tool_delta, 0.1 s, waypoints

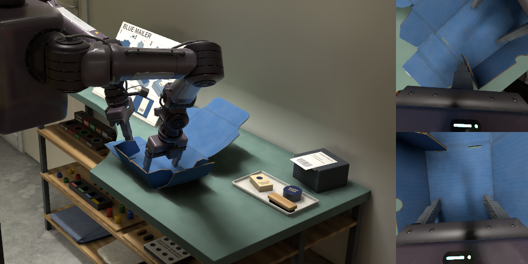R -89 884 1767, -21 92 32, 84 0 54, 89. L -188 835 1843, 25 97 0, -19 5 -98, 0. Base. Camera 901, 1 40 92, 100 -3 0

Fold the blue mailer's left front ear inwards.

R496499508500499500501 L506449483500501501500 B500500500
